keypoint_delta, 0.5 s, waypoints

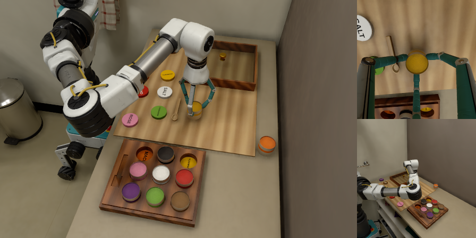R 52 814 719, 0 100 0, 68 0 -73, 47, tips 0 -29 199, 27 16 199, -26 15 199. Base. Camera 870, 0 78 63, 100 1 0

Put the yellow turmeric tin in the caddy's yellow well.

R490453416522500495479500501t500517496i477486492m524486492 B500500500
